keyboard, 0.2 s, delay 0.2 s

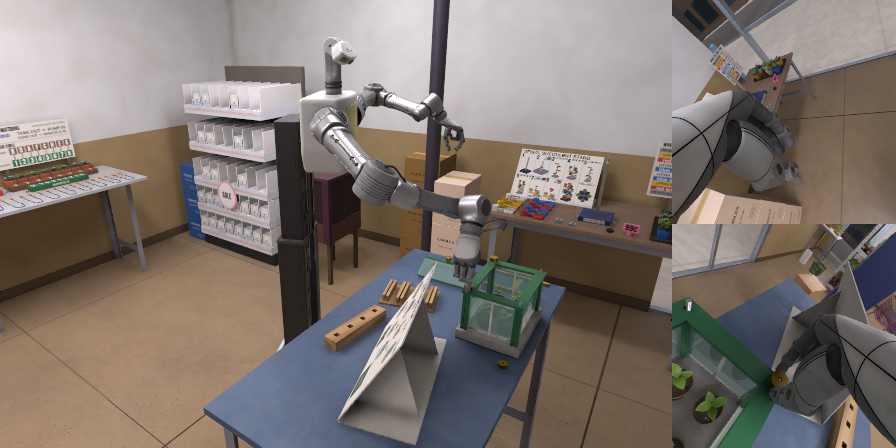R 376 669 1172, 0 100 0, -44 1 -90, 9, tips 16 33 134, 20 67 135, 7 48 68, -11 46 60. L 542 466 2111, 0 100 0, -100 0 2, 18, tips 16 -34 134, 26 -68 135, 7 -68 135, -11 -44 71. Base. Camera 851, -1 37 93, 100 2 0

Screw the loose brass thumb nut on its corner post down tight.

R> z5 thumb 0 -4 0 index 0 4 0
